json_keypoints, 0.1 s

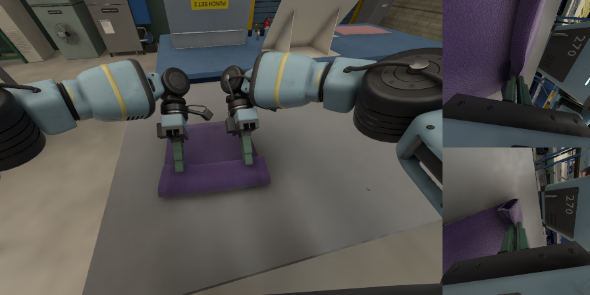R 478 -86 49, -78 -8 -62, -62 -6 78, 5. L 465 88 49, -78 -6 -63, -62 -7 78, 5. Base. Head -3 48. Camera 231 -4 378, 67 -3 -74, -5 -100 0
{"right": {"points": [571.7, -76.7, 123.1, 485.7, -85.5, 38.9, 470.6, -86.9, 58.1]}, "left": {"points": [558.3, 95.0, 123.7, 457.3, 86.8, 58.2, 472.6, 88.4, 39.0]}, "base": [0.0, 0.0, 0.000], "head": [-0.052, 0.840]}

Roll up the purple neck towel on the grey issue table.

{"right": {"points": [579.3, -75.7, 116.1, 492.2, -84.8, 33.5, 479.4, -85.9, 49.8]}, "left": {"points": [565.4, 94.8, 116.7, 465.5, 86.8, 49.9, 478.8, 88.2, 33.2]}, "base": [-0.1, -0.2, 0.000]}
